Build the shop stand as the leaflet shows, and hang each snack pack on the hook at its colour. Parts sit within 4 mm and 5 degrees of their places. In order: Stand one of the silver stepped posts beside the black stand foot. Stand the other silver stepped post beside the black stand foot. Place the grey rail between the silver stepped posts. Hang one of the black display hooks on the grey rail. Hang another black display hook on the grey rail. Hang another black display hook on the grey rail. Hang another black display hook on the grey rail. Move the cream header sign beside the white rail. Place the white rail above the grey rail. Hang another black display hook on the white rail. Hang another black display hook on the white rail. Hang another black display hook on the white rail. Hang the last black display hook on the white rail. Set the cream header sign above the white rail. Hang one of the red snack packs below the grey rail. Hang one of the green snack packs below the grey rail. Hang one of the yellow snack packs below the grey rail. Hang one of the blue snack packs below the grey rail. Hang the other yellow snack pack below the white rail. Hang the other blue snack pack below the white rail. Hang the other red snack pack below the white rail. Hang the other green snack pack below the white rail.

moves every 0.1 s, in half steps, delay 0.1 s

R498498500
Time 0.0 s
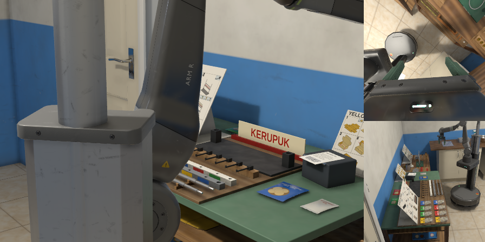C515 R590571465500600500599500485110e504480457

R498494502
R498480502e500482500
R498466500e502464500
R498464500e502460500
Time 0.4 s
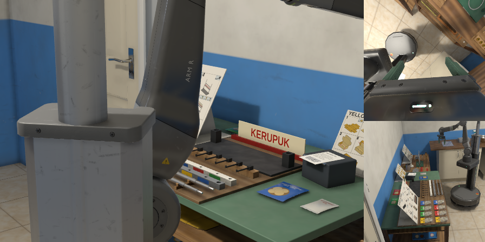C515 R590567465500600500599500485110e504476457

R498476500e502474500
hold
hold
hold
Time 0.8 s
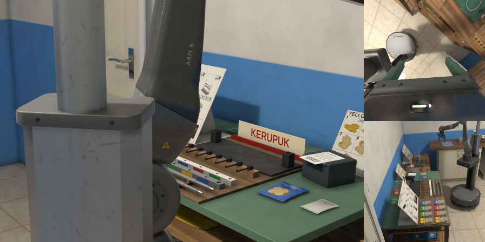C515 R590564465500600500599500485110e504473457

B501502499
B504505497
B508510493
B511515490
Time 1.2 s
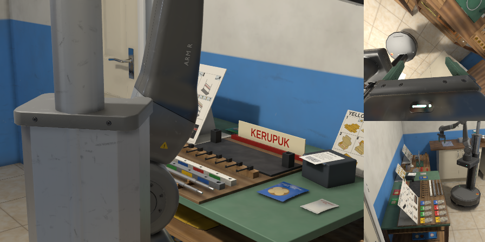C515 R589564465500600500599500484110e503473458

B514519487
B518523484
B522527481
R497500504 B525532478
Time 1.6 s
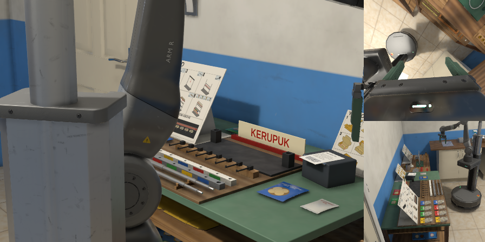C515 R582564468500600500598500480110e497473464

B528536476
B530539474
B533542471
B536545469
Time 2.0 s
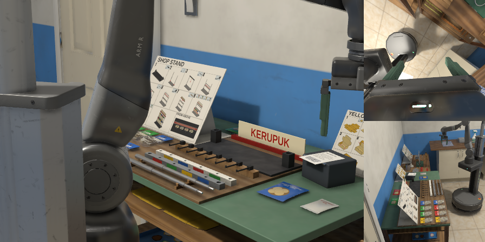C515 R569564477500600500596500471110e482473481

B538547467
B540550465
B542552464
B543554463
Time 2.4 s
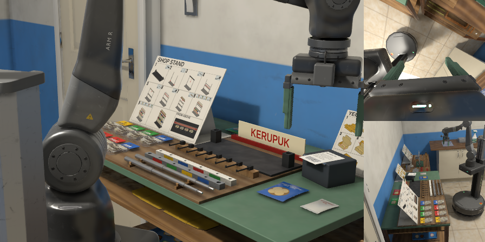C515 R556564486500600500593500463110e472473496

B544555462
B545556461
B546556460
B546556460
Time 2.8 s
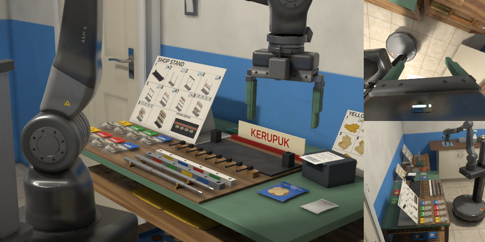C515 R539564502500600500587500451110e456473525

B546557461
B545556461
B545555462
B544554463
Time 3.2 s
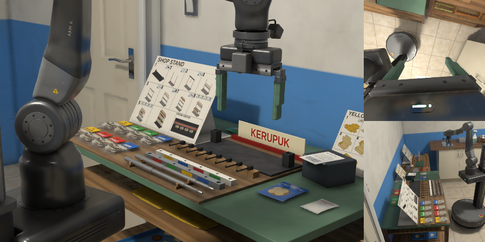C515 R526564518500600500580500441110e446473551

B542553464
B540551465
B538548466
B537545468
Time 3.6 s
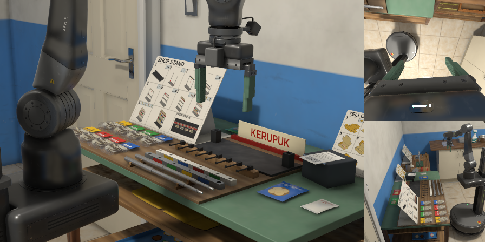C515 R516564534500600500574500432110e440473575

B534543470
B531540473
B528536475
B526532478
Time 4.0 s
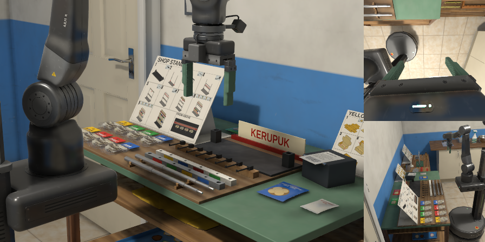C515 R509564547500600500567500426110e437473595

B523529480
B519525483
B515520486
B512515489
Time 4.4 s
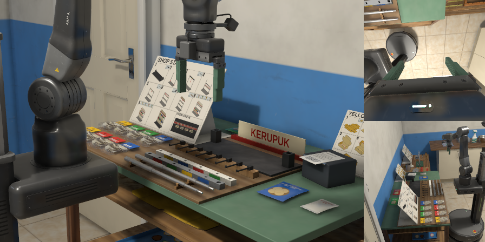C515 R505564556500600500563500423110e436473607

B509511492
B505507496
hold
hold
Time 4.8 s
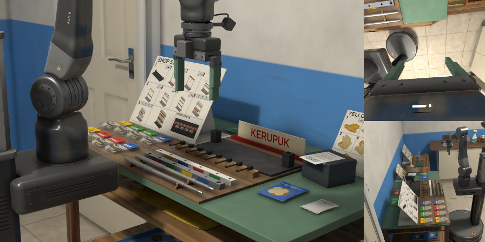C515 R505564558500600500562500422110e436473611

hold
hold
hold
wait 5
R497498504
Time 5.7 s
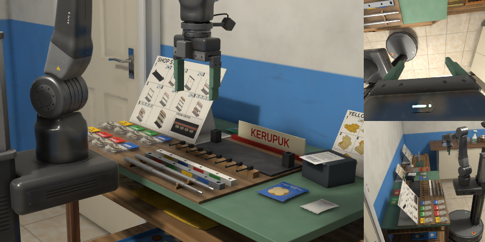C515 R505564558500600500562500422110e436473611

hold
R497498504
hold
hold
R494506511502504502460
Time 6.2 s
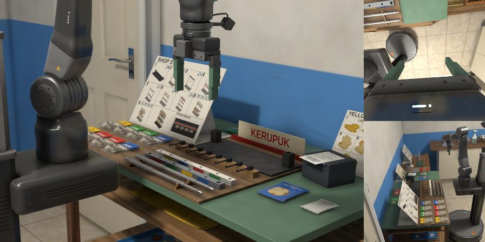C515 R504564558500600500562500422110e436473611

R490516525503510505460
R482528546505518507460
R475538561507524509460
R472544573509528511460
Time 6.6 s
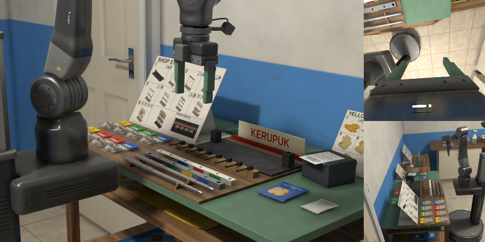C515 R502569565496600504554505416076e435472613

R471548577511532512461
R471550579511532512500
R471550579510532514500
R471550579510532516500
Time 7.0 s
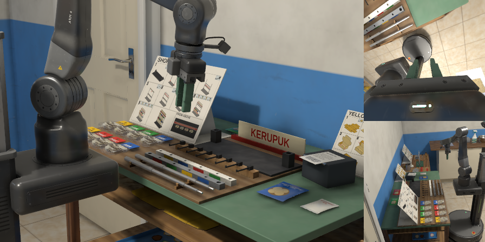C515 R496578579490599511535514407030e435472614

R471550579508532515500
R469548578508530517500
R469548578508530517500
R471550579508530517500
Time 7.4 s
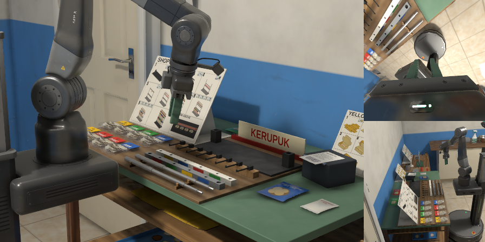C515 R490590597481596521509523403030e438473616

R471550579506530517500
R471548577505530519500
R471548577505530519500
R471548577503530521500
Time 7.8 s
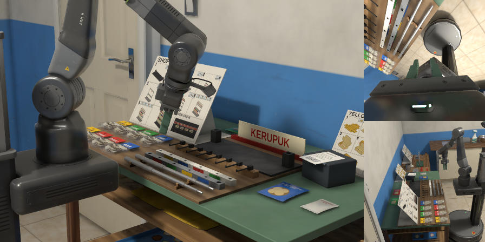C515 R484601614474592530483526405030e445475619

R469548578503528521500
R471548579503528521500
R471548577503528523500
R471548577503528523500
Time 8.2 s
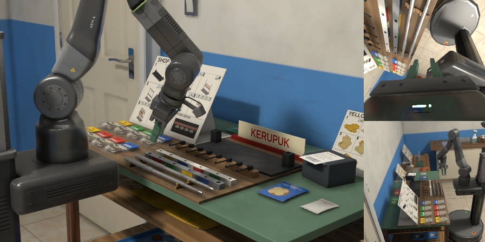C515 R477613633466586539456522413030e459480624

R471548577503526523500
R471548577501526524500
R473548577501526524500
R473548575501524524500
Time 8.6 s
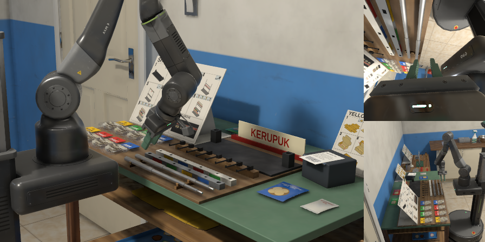C515 R470624650459579547436512424030e473489633

R474548569501524522500
R480544556501520518500
R487538539502514512500
R493528521501506506500
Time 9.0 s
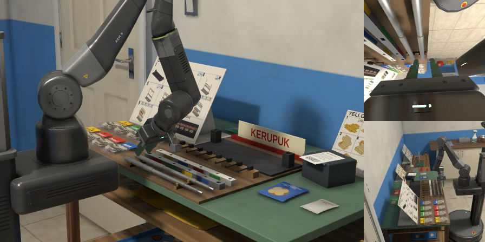C515 R466633662455572553424501434030e483497640

R497516508
R498508502
hold
hold
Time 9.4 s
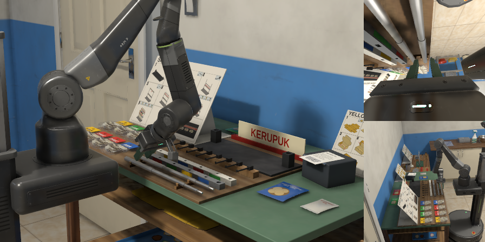C515 R465638665455571554423499436030e488502643

hold
hold
hold
R498498498
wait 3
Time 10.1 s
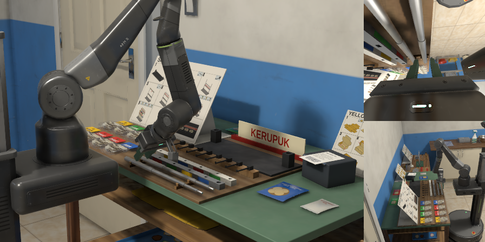C515 R465638665455571554423499436030e488502642

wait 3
R498508500
R498516498
R498530498
R498538500
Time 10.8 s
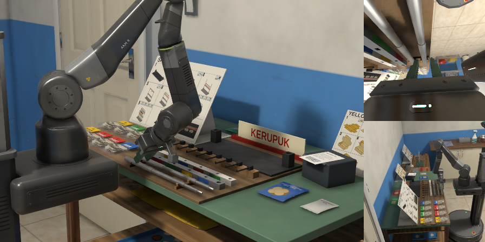C515 R465640665455571554423499436030e489504643

R498532500
R498520500
hold
R498502500
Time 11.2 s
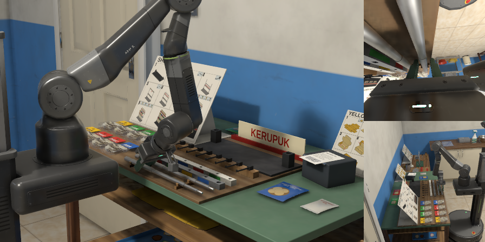C515 R465646665455571554423499436030e495511644

R498500500500500498470
hold
hold
hold
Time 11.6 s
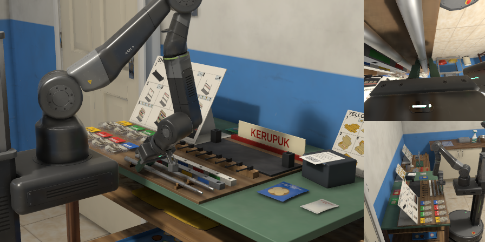C515 R465647665455571554423500436015e495511644

hold
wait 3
R496490499
R498480500
R500470502502498498500
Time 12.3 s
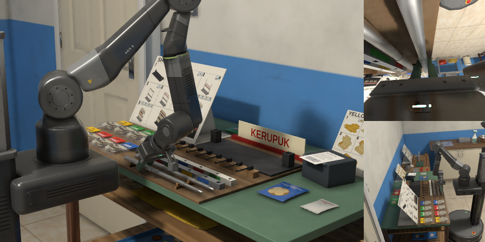C515 R465645665455571554423500437015e495511643

R505464507505496495500
R512466516508490489500
R517472525510484483500
R522478529513482478500
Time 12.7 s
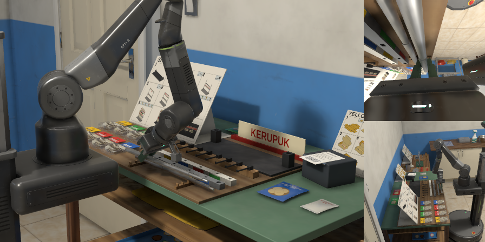C515 R468638668457571555428509431015e487502644

R526482532515480476500
R526484532517478476500
R526484532517478476500
R526484532515480476500
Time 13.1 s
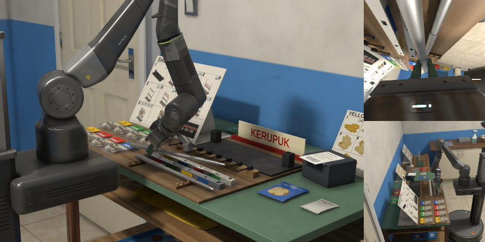C515 R474634675460572557444530423015e483499647

R528484534514480474500
R526484532514480474500
R526484532515478476500
R526484532515478476500
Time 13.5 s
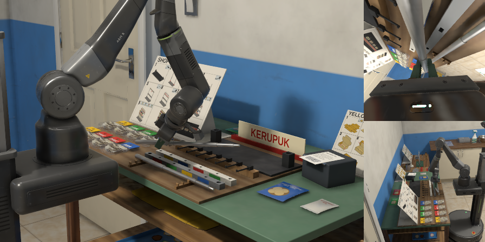C515 R480631683464572559464548420015e479497649

R526484532514478474500
R526482532514480474500
R526482532514480474500
R526484532512478473500
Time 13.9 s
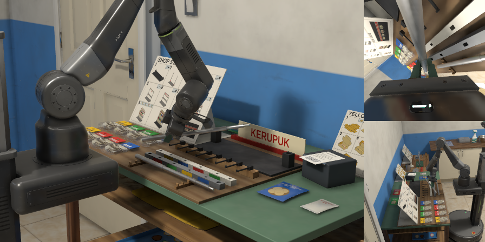C515 R486628690469572561488561422015e477495651

R526484532512478473500
R526484532512480473500
R526484532512480473500
R526484532512478473500
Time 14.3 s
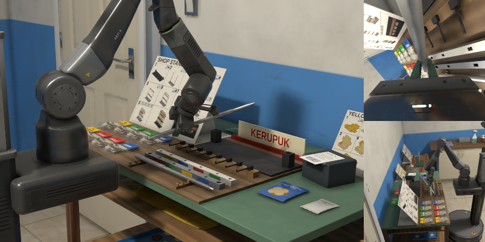C515 R492625697473573563514567427015e474494653

R528484532512478473500
R528482532512478473500
R526482532510480473500
R526484532510480473500
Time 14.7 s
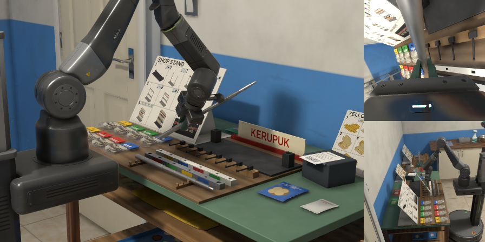C515 R498621705477573564539568438015e472494655

R526484532510478473500
R526484532510478473500
R526482532510478473500
R526482532508480473500
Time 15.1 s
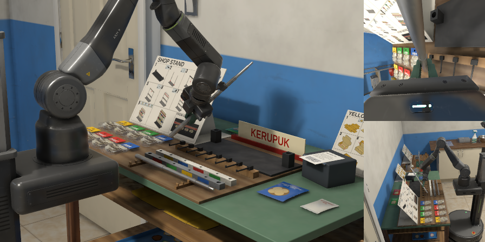C515 R504618712480572566562561451015e472494657

R526484532508480473500
R526484532508478471500
R526484530508478471500
R526482530508480473500
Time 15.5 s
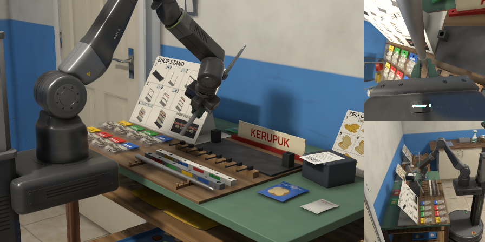C515 R510615718484572567579550464015e471494659

R526482532508480473500
R526482532506478471500
R526484532506478471500
R526484532506480473500
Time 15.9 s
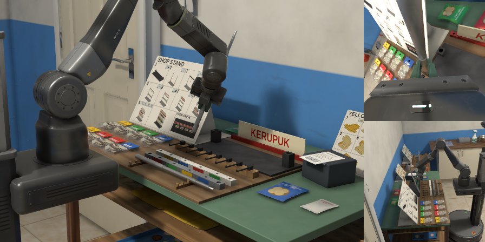C515 R516612726488572568592533481015e470495661

R528482532506480473500
R526482532504478470500
R524484530504480472500
R522490527505482477500
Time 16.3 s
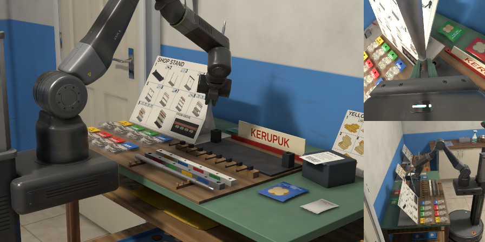C515 R522609733492572569599513497015e470496663

R521496523505486480500
R516506516502492486500
R511512510501496494500
R505514505500498498500
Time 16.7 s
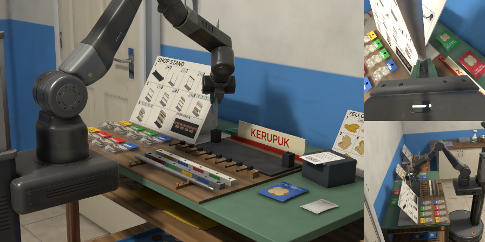C515 R527610738495571570600500507015e473499666

R504510503
hold
hold
hold
hold
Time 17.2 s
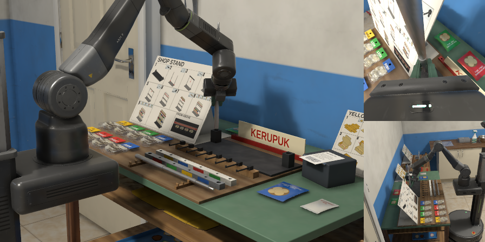C515 R527611738495571570600500507015e474500667

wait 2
R498500500
R498502500
R500508500
R500512500
R498512500
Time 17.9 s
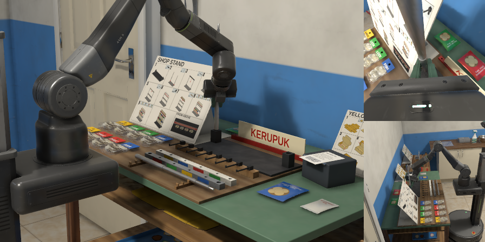C515 R528613739495571570600500507015e474501667

R498510498
R498504498
R498500498
hold
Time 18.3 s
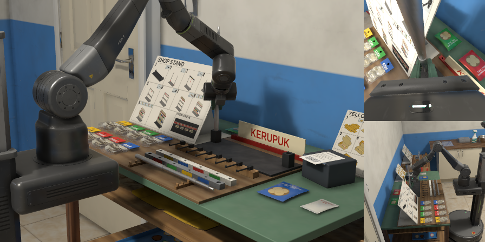C515 R527615739495571570600500507015e475502668

hold
R498506498
R498514498
R500526498
R500532498
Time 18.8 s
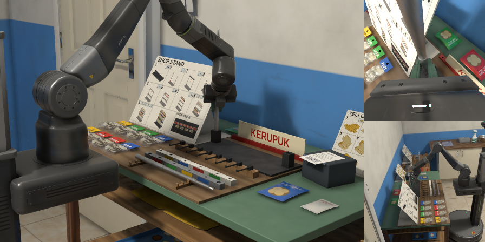C515 R527619739495571570600500507015e477504669

R498532498
R498524498
R498514498
R498506500500500502510
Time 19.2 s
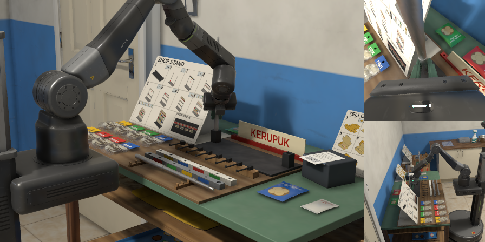C515 R527624739495571570600500507015e479507670

R498504500500500500508
hold
hold
hold
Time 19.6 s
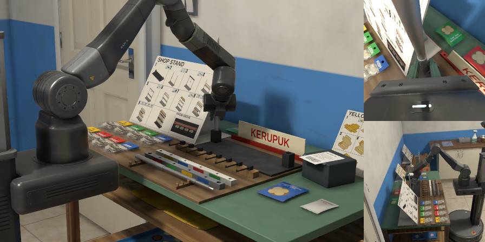C515 R527625739495571570600500507025e480508671

hold
R498498498
hold
hold
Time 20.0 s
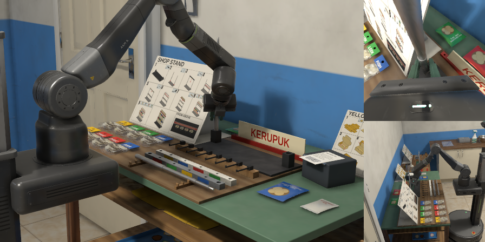C515 R527625739495571570600500507023e480508671

hold
R499494490
R501488480500500500507
R500480468500502502500
R498476457499502504500
R492480456499506510500
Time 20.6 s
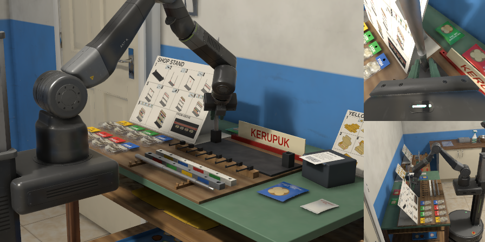C515 R528623735495571570600501506026e479506668

R485488460498512516500
R478496467497518522500
R474502470496520528500
R472504472494522529500
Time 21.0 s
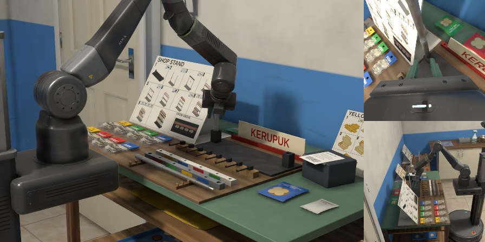C515 R525620726493571570599512498030e478502663

R471504474494522529500
R469504474494522529500
R471504474494522529500
R471504474494522527500
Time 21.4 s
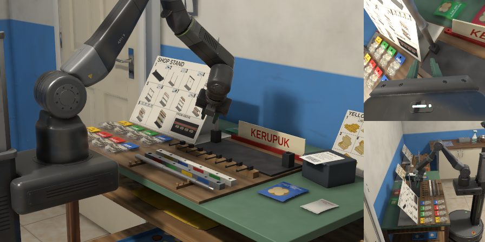C515 R518622719488572568591536478030e477500660

R472504472494522527500
R472504472494522529500
R472506472492522529500
R471506474492522529500
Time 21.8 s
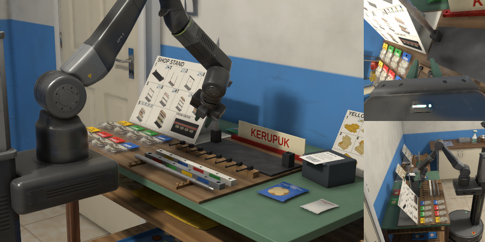C515 R512623713484572567576553461030e477498658

R471504474492522527500
R471504474492522527500
R470504472490522529500
R472504472490522529500
